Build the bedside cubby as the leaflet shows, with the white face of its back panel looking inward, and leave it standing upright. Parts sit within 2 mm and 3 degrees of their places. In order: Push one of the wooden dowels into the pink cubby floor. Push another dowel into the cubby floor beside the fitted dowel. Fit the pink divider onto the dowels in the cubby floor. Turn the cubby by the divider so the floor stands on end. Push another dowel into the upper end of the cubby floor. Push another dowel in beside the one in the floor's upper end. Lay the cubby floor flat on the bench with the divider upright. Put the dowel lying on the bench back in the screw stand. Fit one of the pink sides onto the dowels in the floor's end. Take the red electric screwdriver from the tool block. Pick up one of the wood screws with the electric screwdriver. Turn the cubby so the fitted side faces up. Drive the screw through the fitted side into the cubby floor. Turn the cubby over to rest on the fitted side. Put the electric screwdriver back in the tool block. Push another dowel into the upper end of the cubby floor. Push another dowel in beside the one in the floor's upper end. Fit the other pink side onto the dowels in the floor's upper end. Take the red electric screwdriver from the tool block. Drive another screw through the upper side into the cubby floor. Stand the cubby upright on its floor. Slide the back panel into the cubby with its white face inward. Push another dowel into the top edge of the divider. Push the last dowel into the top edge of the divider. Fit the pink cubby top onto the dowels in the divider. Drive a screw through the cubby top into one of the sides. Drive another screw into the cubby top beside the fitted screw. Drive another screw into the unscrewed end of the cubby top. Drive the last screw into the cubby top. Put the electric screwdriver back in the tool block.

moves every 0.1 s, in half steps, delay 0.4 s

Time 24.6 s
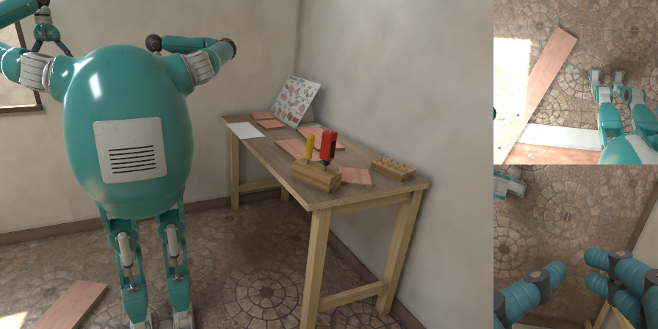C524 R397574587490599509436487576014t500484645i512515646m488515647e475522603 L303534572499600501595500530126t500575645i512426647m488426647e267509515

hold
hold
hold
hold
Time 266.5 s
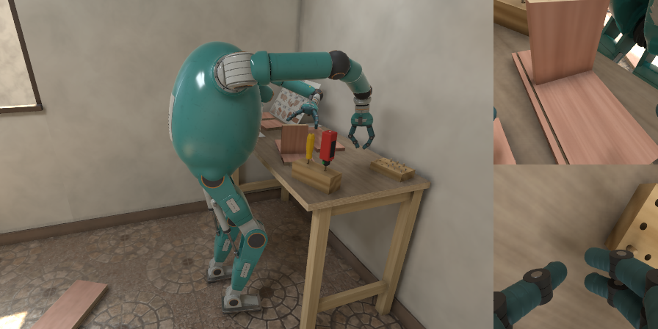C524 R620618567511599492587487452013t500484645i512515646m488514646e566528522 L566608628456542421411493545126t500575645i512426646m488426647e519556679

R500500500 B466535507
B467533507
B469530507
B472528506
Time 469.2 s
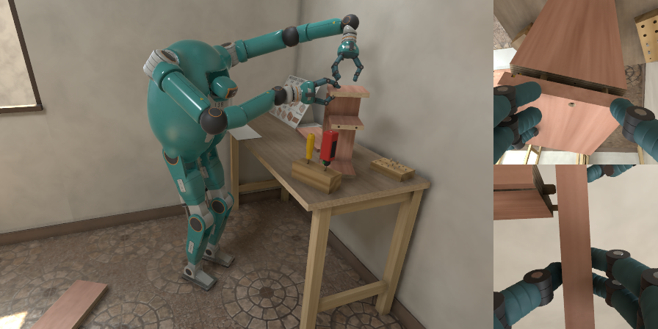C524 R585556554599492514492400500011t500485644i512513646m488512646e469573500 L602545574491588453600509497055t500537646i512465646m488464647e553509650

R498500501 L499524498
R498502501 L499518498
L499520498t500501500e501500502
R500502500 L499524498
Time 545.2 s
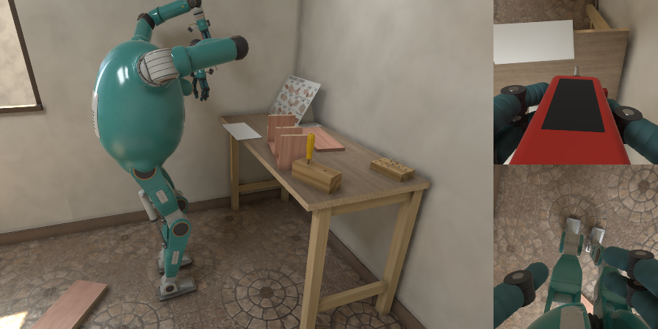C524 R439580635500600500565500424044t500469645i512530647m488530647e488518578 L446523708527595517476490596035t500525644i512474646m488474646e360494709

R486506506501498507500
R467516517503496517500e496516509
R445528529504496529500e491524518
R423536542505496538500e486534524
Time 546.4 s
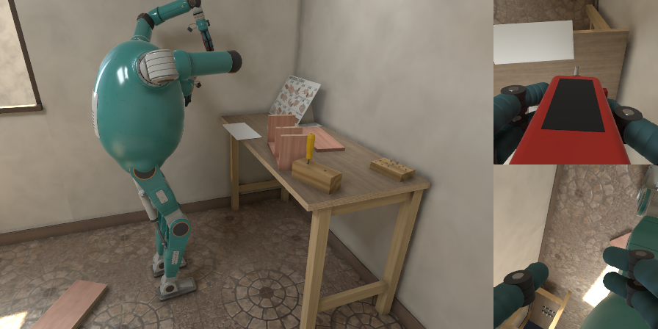C524 R399592659440578515550551430044t500469645i512530647m488530647e479536589 L446523707527595517476490596035t500525644i512474646m488474646e360494709

R458504566520522528500e471540514
R472502551515518519500e475530510
R483502534510512512500e483520507
R493500519505508507500e492508503
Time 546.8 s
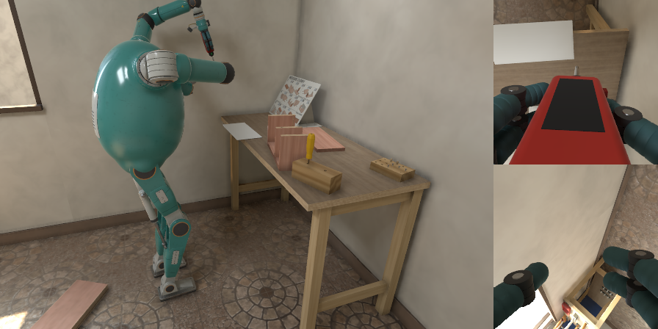C524 R384592675424556533524572435044t500469645i512530647m488530647e471548595 L446523708527595517476490596035t500525644i512474646m488474646e360494709

hold
hold
hold
hold
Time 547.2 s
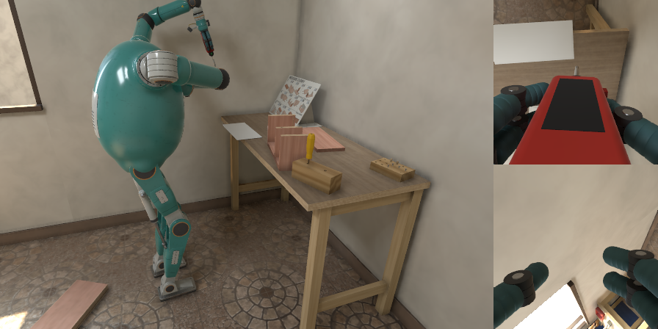C524 R380592684422545545510578439044t500469645i512530647m488530647e467552597 L446523708527595517476490596035t500525644i512474646m488474646e360494709

R498494504504502502500
R496484513512504508500
R497472523520510514500e497526492
R503462535528518521500e498530490
R513454545533526523500e498540486
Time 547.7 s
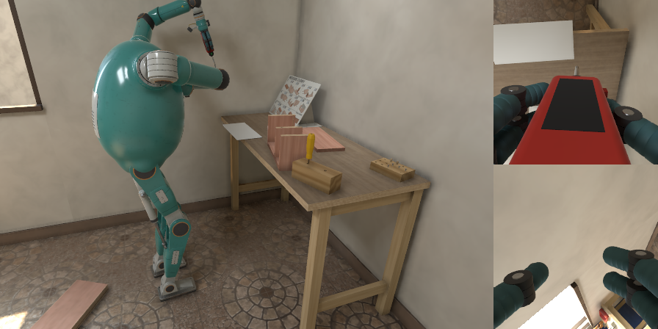C524 R380592684423544546509579439044t500469645i512530647m488530647e467552596 L446523708527595517476490596035t500525644i512474646m488474646e360494709

R532452552536534522500e496552482
R554454554535544520500
R573468552530554515500e488560474
R588486544523560512500e484562474
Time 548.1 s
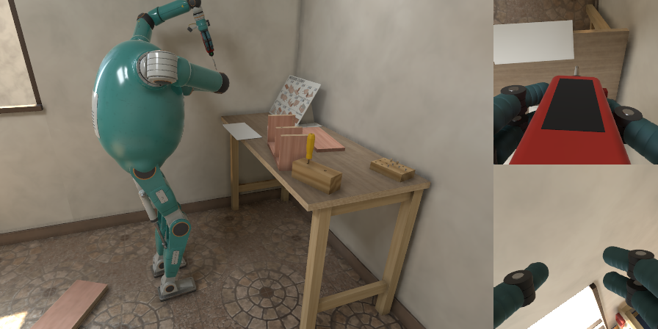C524 R380585690424526559493588453044t500469645i512530647m488530647e467560594 L446523708527595517476490596035t500525644i512474646m488474646e360494709

R599506534513562506500e482558473
R603522522504560500500e481554475
R596536510495554497500e480548477
R582544501490546497500e481542479
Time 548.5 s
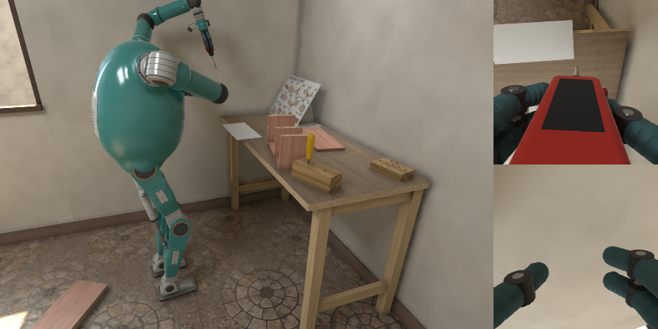C524 R394575703448499586469593482044t500469645i512530647m488530647e465572589 L446523708527595517476490596035t500525644i512474646m488474646e360494709

R565540495488536496500e484530483
R544534493488526496500e486522488
R525520495493514496500e492512494
hold
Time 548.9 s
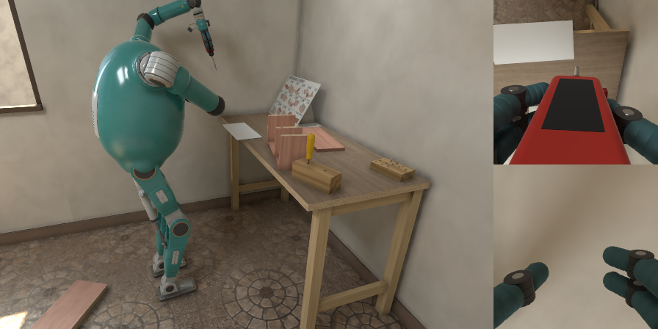C524 R418582707492499600465594498044t500469645i512530647m488530647e461582584 L446523708527595517476490596035t500525644i512474646m488474646e360494709

R503502499500502500500
hold
hold
R520520487494512499500
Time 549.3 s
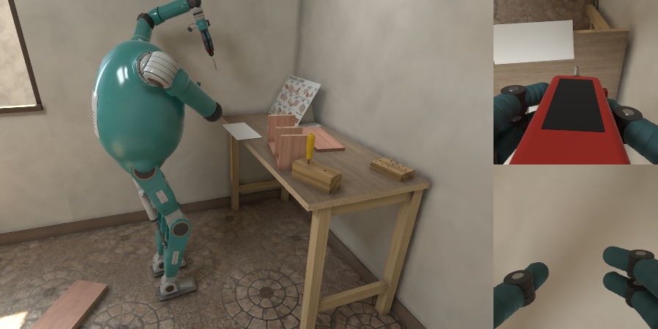C524 R425587706504505600467594497044t500469645i512530647m488530647e459585582 L446523708527595517476490596035t500525644i512474646m488474646e360494709

R540542473488524496500t500506499i500496499m500496499
R554558464485534495500t500502500i500498500m500498500
R561566459482538496500t500508498i500494499m500494499
R564568456480540495500t500499500i500500501m500500501
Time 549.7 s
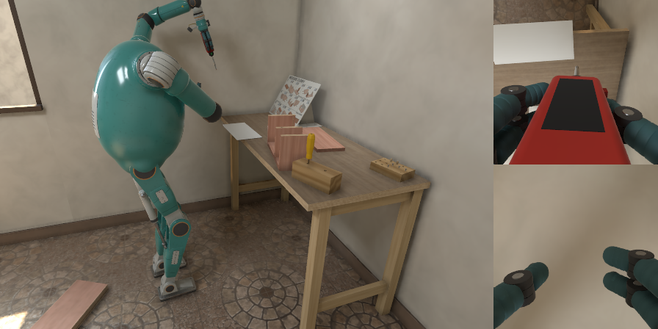C524 R427589705508507599467594496044t500469645i512530647m488530647e459586581 L446523708527595517476490596035t500525644i512474646m488474646e360494709

R565568454479540494500
R563568453480540495500t500496501
R562570453481540493500i500501500m500501500
R559568449481538493500
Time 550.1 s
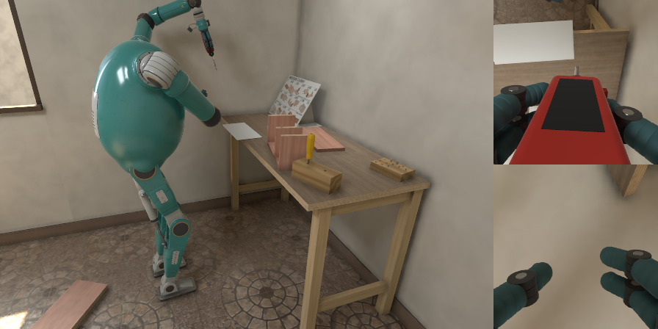C524 R439601698531517593468595493034t500475644i512526646m488526646e457592577 L446523708527595517476490596035t500525644i512474646m488474646e360494709

R556566445484536492500
R552566441487532491500
R546562438489528490500
R538554441494522490500
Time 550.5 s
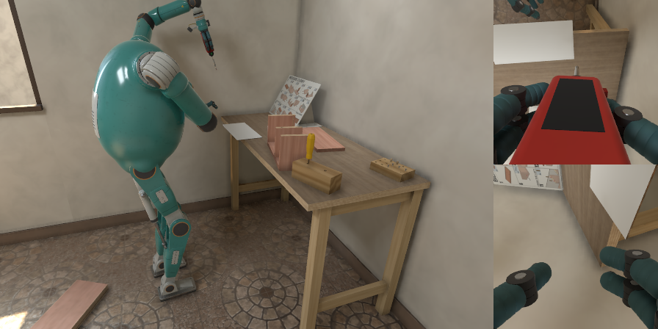C524 R455618685561529574470595488039t500471645i512528647m488528647e452596575 L446523708527595517476490596035t500525644i512474646m488474646e360494709

R530546448496516491500
R522536460496512494500
R517526470498508495500
R508514484
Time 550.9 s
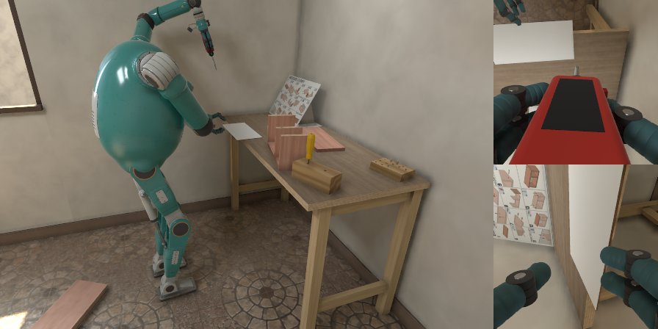C524 R464631674575529559474595486040t500471645i512528647m488528647e449600570 L446523708527595517476490596035t500525644i512474646m488474646e360494709

R503504495
hold
hold
hold
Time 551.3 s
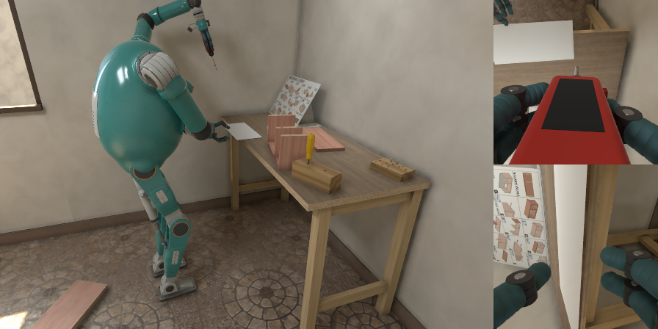C524 R469638665581527552478596486040t500471645i512528647m488528647e448602567 L446523708527595517476490596035t500525644i512474646m488474646e360494709

R518504509503500495500t500504500i500495500m500494500
R535508520504500491500
R540510522t500504500i500495500
R536508522501498498500t500504499i500497499m500497499
R530506520t500513496i500490497m500490497
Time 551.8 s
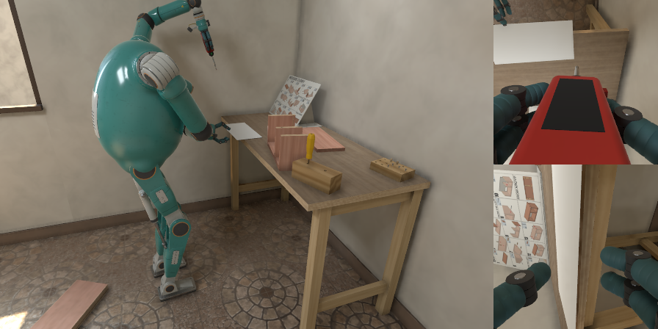C524 R471638666582525552479597487038t500472645i512527647m488527647e448602568 L446523707527595517476490596035t500525644i512474646m488474646e360494709

R524506514500500500500t500503499i500497499m500496499
R513504509t500509498i500492498m500492498
Rt500494503i500504502m500505502
hold
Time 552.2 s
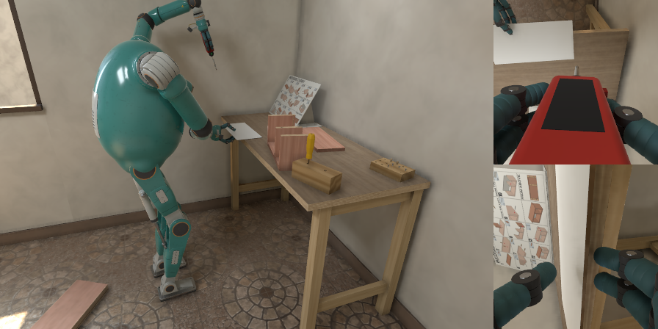C524 R479640671582522553482598488019t500482643i512518645m488518645e449599572 L446523708527595517476490596035t500525644i512474646m488474646e360494709

hold
hold
Rt500499500m500501500
Ri500501500
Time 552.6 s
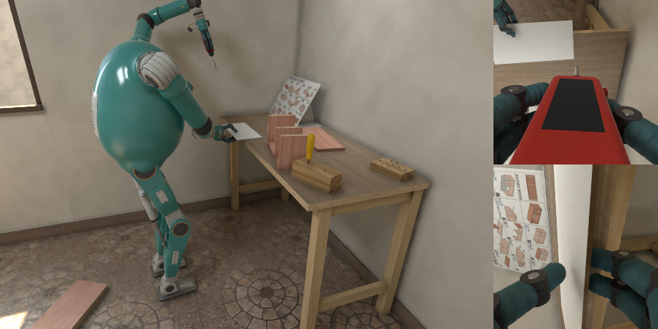C524 R480641672582522553482598488025t500478645i512520647m488520647e448598574 L446523708527595517476490596035t500525644i512474646m488474646e360494709

hold
Rt500505500i500495500m500495500
Rt500506500
Ri500494500m500494500
Rt500506500i500494500m500494500
Rt500506500i500494500m500494500
Rt500506500i500494500m500494500
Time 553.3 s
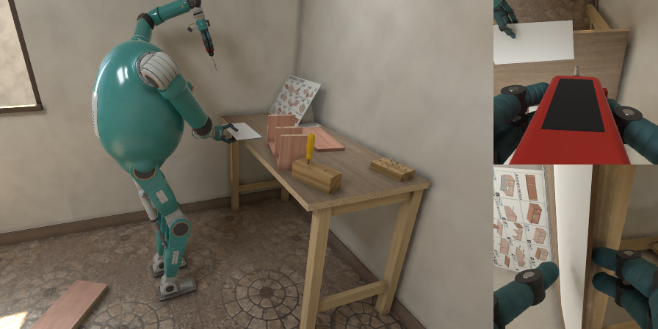C524 R480641672582522553482598488021t500480646i512518647m488519647e448598574 L446523708527595517476490596035t500525644i512474646m488474646e360494709

Rt500506500i500494500m500494500
Rt500506500i500494500m500494500
Rt500506500i500494500m500494500
Rt500509496i500493497m500493497
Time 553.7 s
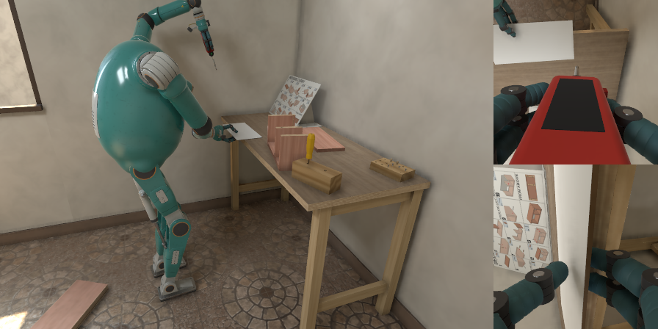C524 R480641672582522553482598488008t500487646i512512647m488512647e448598574 L446523708527595517476490596035t500525644i512474646m488474646e360494709

Rt500525483i500479488m500480488
Rt500538468i500467477m500468478
Rt500540465i500465475m500466476
Ri500464475m500466476
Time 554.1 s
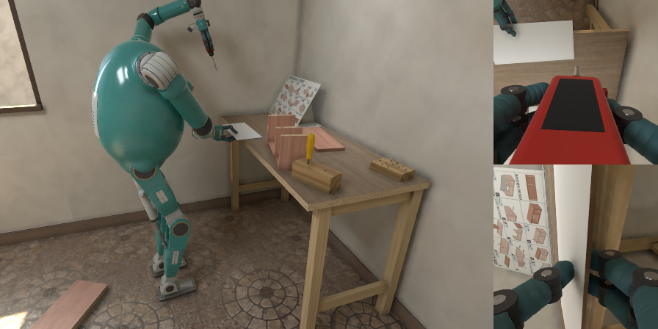C524 R480641672582522553482598488000t500491646i512508648m488508648e448598574 L446523708527595517476490596035t500525644i512474646m488474646e360494709

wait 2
R500478500t500539467
R500454500
R503440499505504503500
R506436496511510505500
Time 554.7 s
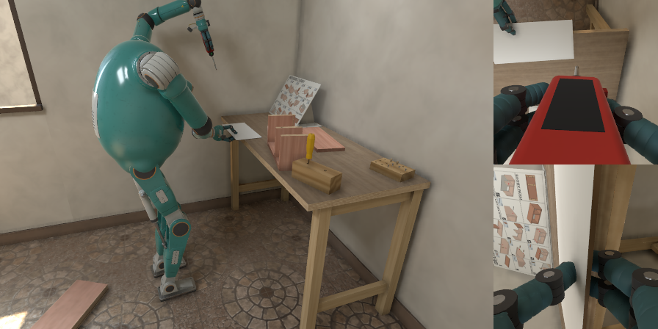C524 R480641672582522553482598488000t500494644i512507646m488507646e448598574 L446523708527595517476490596035t500525644i512474646m488474646e360494709

R513434496518518509500
R519436494526526515500
R519438494530530517500
R520438492530532517500
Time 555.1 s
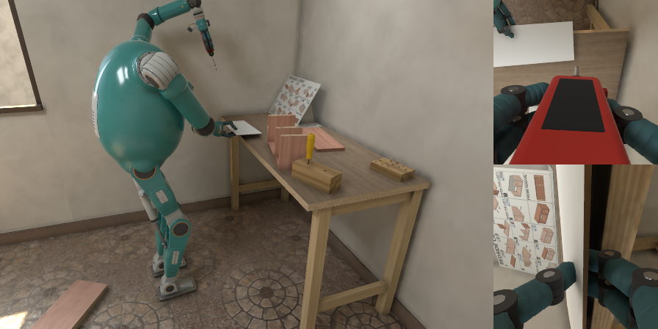C524 R481631672583522552479597491000t500494644i512507646m488507646e452598572 L446523707527595517476490596035t500525644i512474646m488474646e360494709

R520438492530532517500
R520438492530530517500e496480527
R521438490528530516500
R521440490528532516500
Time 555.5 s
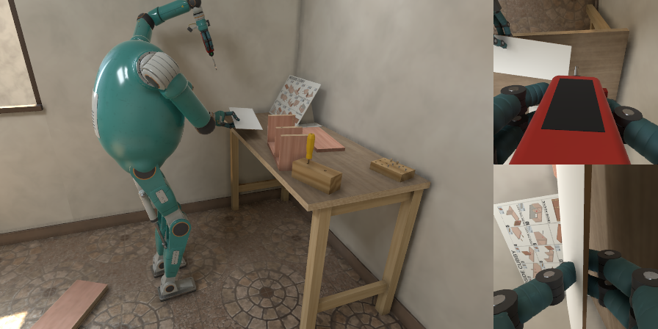C524 R486615670590525537468593517000t500494644i512507646m488507646e451596575 L446523708527595517476490596035t500525644i512474646m488474646e360494709

R521442488530532515500
R521440490529530514500
R521442488528530516500
R522442487528532516500
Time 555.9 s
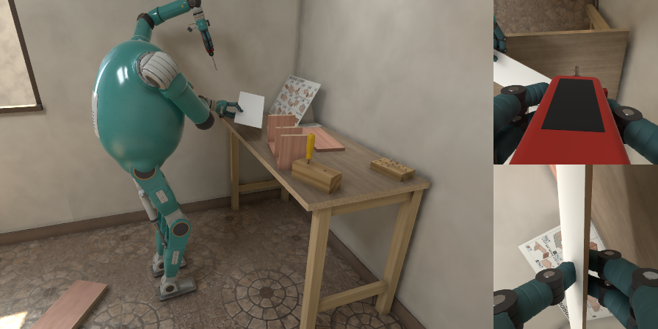C524 R490604667593530523463583541000t500494644i512507646m488507646e449591582 L446523708527595517476490596035t500525644i512474646m488474646e360494709

R523444485529534514500
R524446483529532514500e511460528
R524446483527532513500e523454525
R525444481528534512500t500538468m500465476
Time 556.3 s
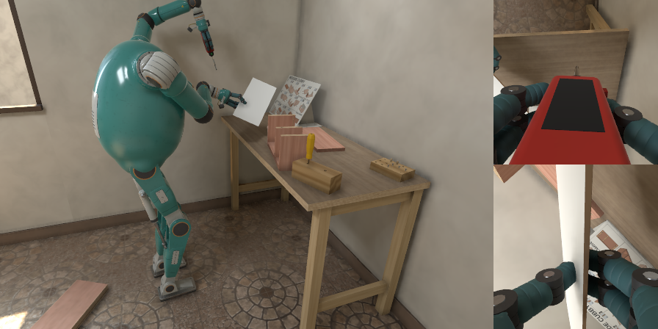C524 R496590664591540506467565569000t500494644i512507646m488507646e448585588 L446523708527595517476490596035t500525644i512474646m488474646e360494709

R526448479528534512500
R526450479528532512500e520454519
R529452477527532513500e529452514
R533452474528534512500e518458513
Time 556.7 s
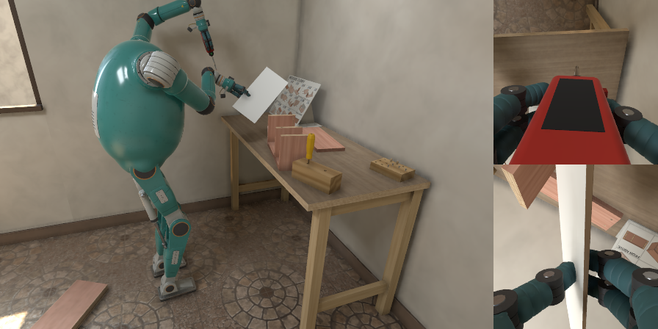C524 R500580661587549495478548585000t500494644i512507646m488507646e451576594 L446523708527595517476490596035t500525644i512474646m488474646e360494709

R534456472528534512500e501466516
R534456472526534511500e493466519
R536462469526534511500e494466517
R538468465526534511500e501468512
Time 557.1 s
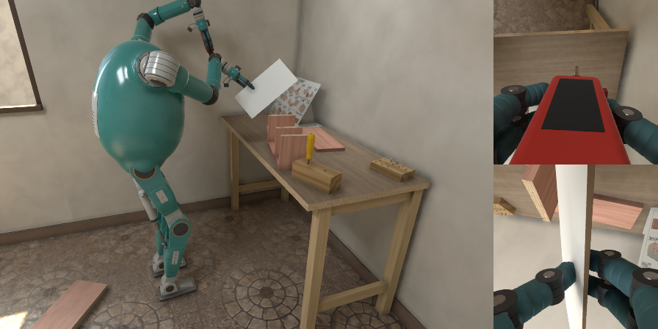C524 R507570655579560485498527596000t500494644i512507646m488507646e456566598 L446523708527595517476490596035t500525644i512474646m488474646e360494709

R542470461525536508500e507466508
R546476458525536508500e513466504
R548476457525536508500e520466501
R549478455523536507500e525466499
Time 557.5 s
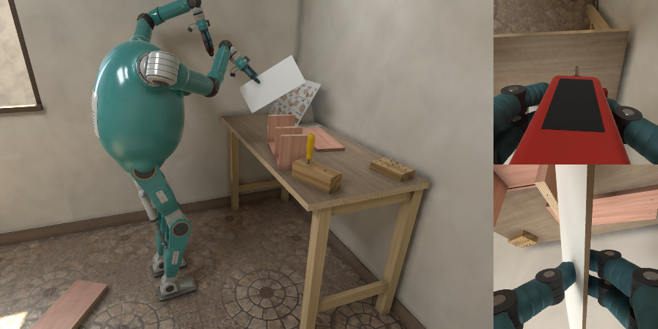C524 R514561649568571479522508597000t500494644i512507646m488507646e455558601 L445523708527595517476490596035t500525644i512474646m488474646e360494709

R550486453523538507500e530468493
R554488451523538507500e535470488
R555492447523538507500e538472483
R556498445521538506500
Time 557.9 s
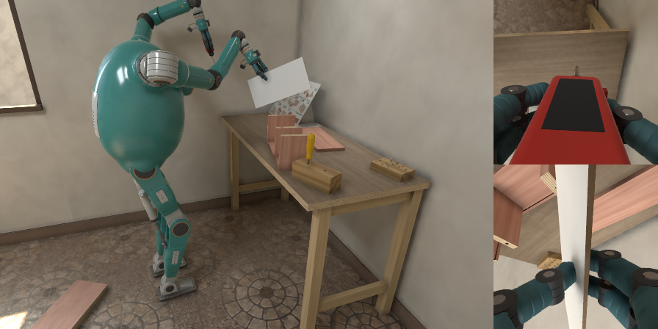C524 R524557639556579476548493587000t500494644i512507646m488507646e459551602 L446523708527595517476490596035t500525644i512474646m488474646e360494709

R558498446520538505500
R559506444520538505500
R561510441520540505500
R561512441520540505500
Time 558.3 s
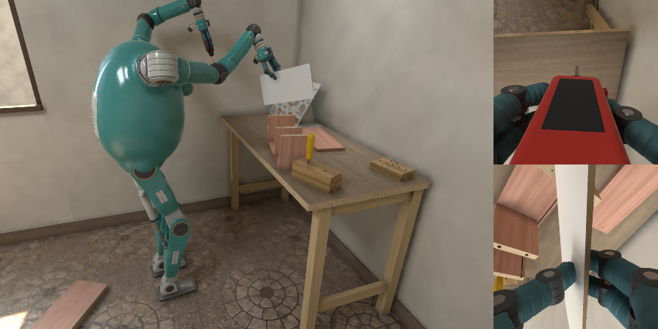C524 R536555628543587476572483567000t500494644i512507646m488507646e468544598 L446523708527595517476490596035t500525644i512474646m488474646e360494709

R557514444518536504500
R552514450513532504500
R542510461510526503500
R528508471508520502500
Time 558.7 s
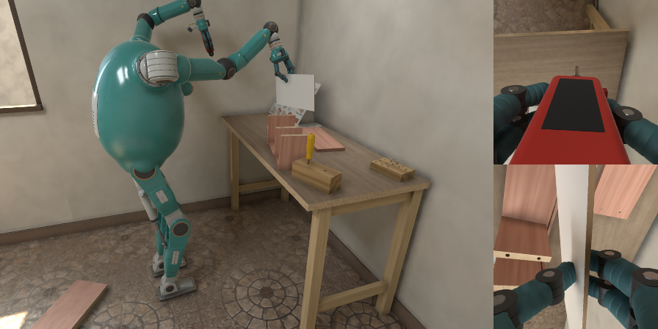C524 R549557616532592478589479540000t500494644i512507646m488507646e478538591 L446523708527595517476490596035t500525644i512474646m488474646e360494709

R514504485
hold
R500498500500500500500t500538469i500464474m500465475
hold
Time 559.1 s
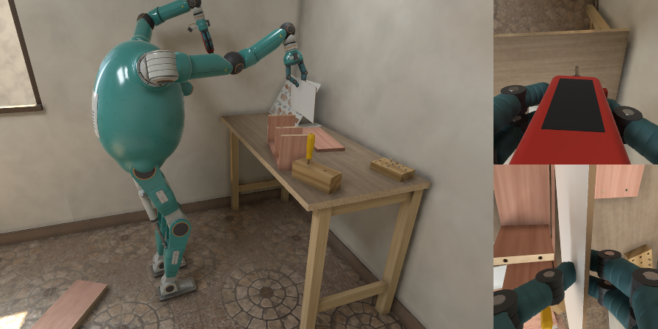C524 R560560605524595481597479514000t500494644i512507646m488507646e485532584 L446523707527595517476490596035t500525644i512474646m488474646e360494709

hold
hold
R500512500
R497524501497502501500
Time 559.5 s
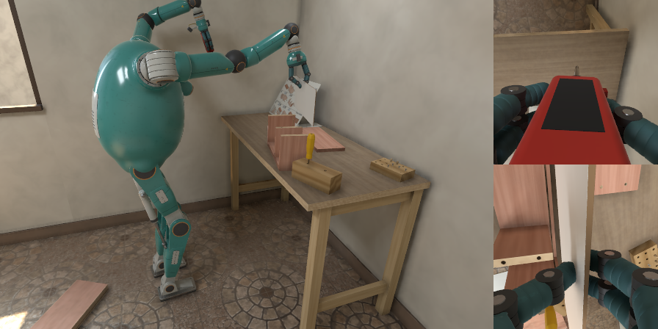C524 R560560605523595481597479513000t500494644i512507646m488507646e486532583 L446523708527595517476490596035t500525644i512474646m488474646e360494709

R497528501496502503500
R500526500
R500524500496500503500
R498520499
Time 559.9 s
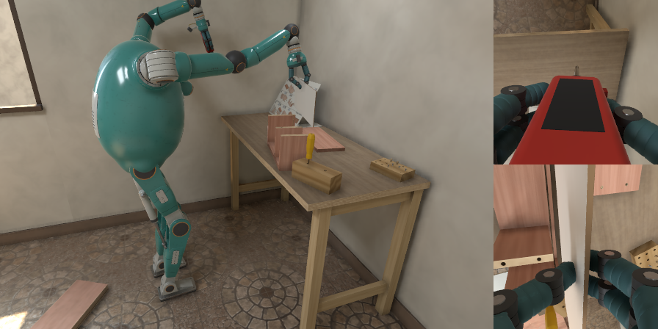C524 R560563605523595481597479513000t500494644i512506646m488507646e485533583 L446523708527595517476490596035t500525644i512474646m488474646e360494709

R498510499
hold
R500498500500502500500
hold
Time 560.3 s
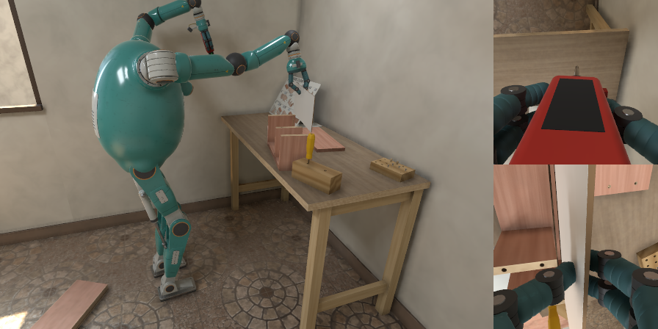C524 R560569604521595478597481513000t500494644i512506646m488507646e486535583 L446523708527595517476490596035t500525644i512474646m488474646e360494709

R500498500500500500500
hold
hold
R498502499
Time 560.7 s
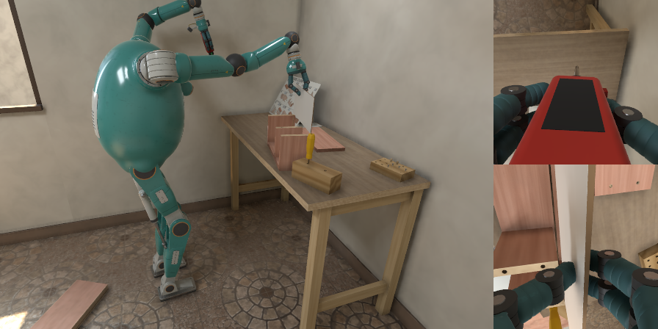C524 R560569605521595478598481512000t500494644i512506646m488507646e486535583 L446523708527595517476490596035t500525644i512474646m488474646e360494709

R498504499
R500504500
R502502501
R500502500
R496500498
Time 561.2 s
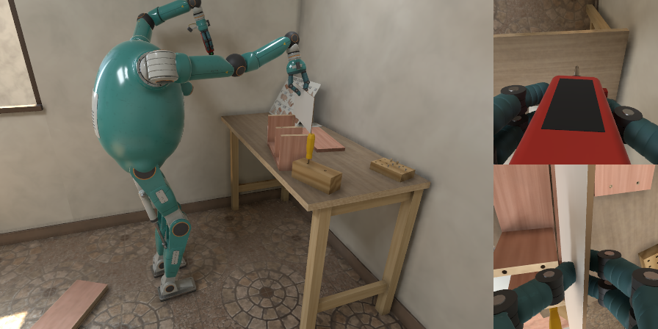C524 R560570605521595479597481512000t500494644i512506646m488507646e485536583 L446523708527595517476490596035t500525644i512474646m488474646e360494709

R496502498
R501502498
R502502496
R501502494
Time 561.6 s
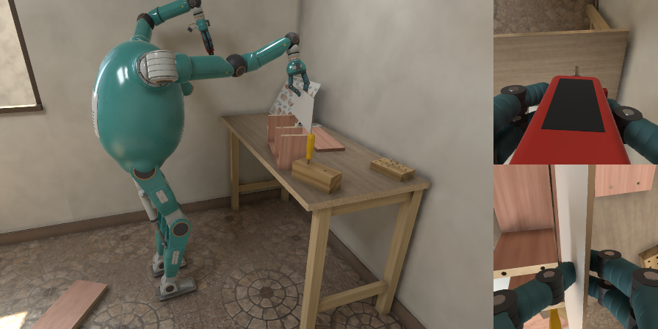C524 R560570605521595479597481512000t500494644i512506646m488507646e485537583 L446523708527595517476490596035t500525644i512474646m488474646e360494709

Rt500537470m500464474
hold
hold
R500498500
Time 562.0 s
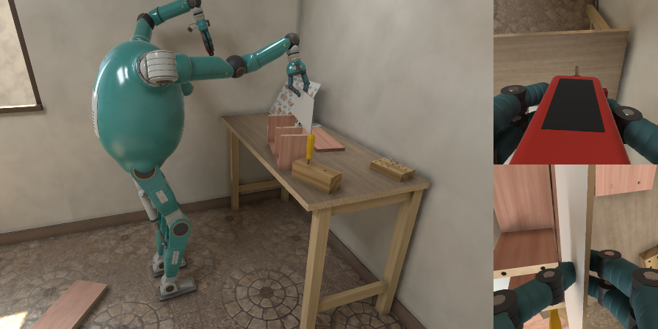C524 R560571604521595479598481512000t500494644i512506646m488507646e485538583 L446523708527595517476490596035t500525644i512474646m488474646e360494709

Lt500456475i500538484m500540480
hold
hold
R500500500497500501500
hold
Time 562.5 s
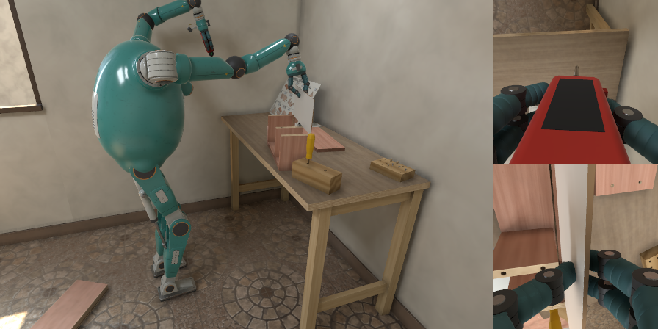C524 R560571604521595478597481512000t500494644i512506646m488507646e485538583 L446523708527595517476490596035t500525644i512474646m488474646e360494709

R502502501
hold
hold
R498500499
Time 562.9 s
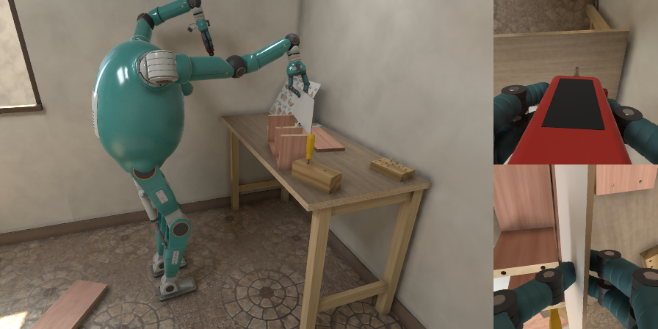C524 R560571604520595478598482512000t500494644i512506646m488507646e486537583 L446523708527595517476490596035t500525644i512474646m488474646e360494709

R498502499
hold
R500502500
R500502500498500499500
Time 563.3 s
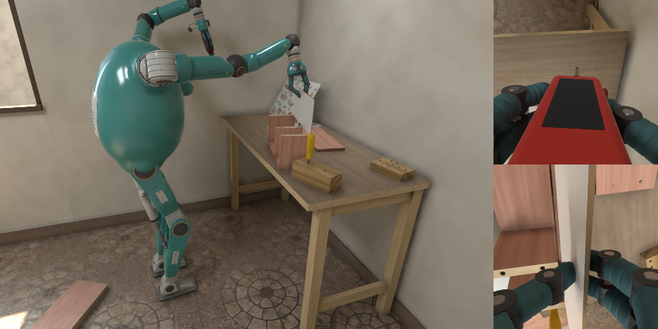C524 R560571604520595478598482512000t500494644i512506646m488507646e486536582 L446523708527595517476490596035t500525644i512474646m488474646e360494709

hold
hold
hold
hold
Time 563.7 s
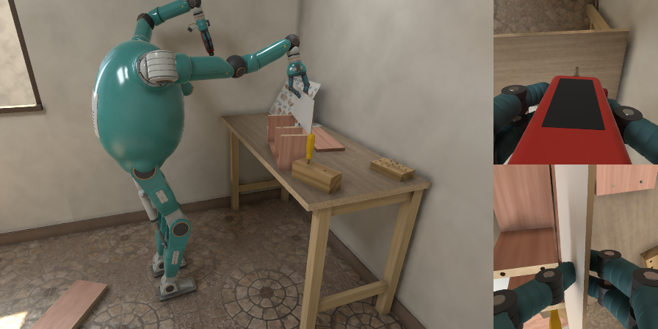C524 R560572604521595477598482513000t500494644i512506646m488507646e486537582 L446523708527595517476490596035t500525644i512474646m488474646e360494709

hold
R499508502498500499500
R497520505496500500500
R498536504496500500500
R500544500
R499556497
R499560497
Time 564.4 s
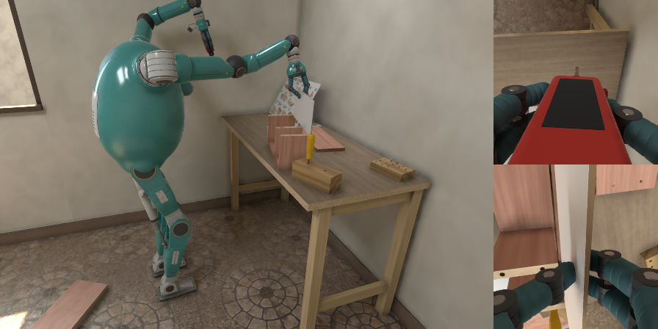C524 R560574605521595476598482513000t500494644i512506646m488507646e485538583 L446523708527595517476490596035t500525644i512474646m488474646e360494709

R501560498
R501558498
R501560498
R499560497
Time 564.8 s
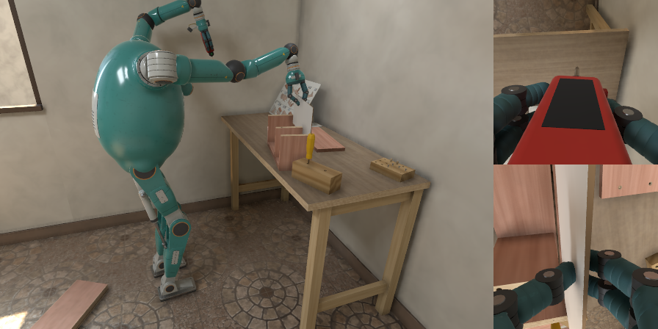C524 R560584605521595475597482513000t500494644i512506646m488507646e484545583 L446523708527595517476490596035t500525644i512474646m488474646e360494709

R499552497t500537471i500463473
R500540500
R500522500
hold
